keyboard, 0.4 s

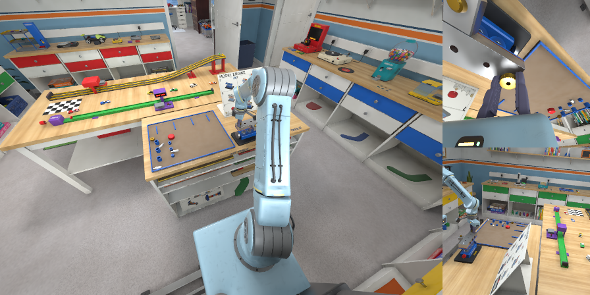R 104 558 679, 0 100 0, -32 0 -95, 24. Base. Camera 696, 0 75 66, 100 0 0

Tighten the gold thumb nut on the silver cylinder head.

> a8 f1 w6 e50 x10
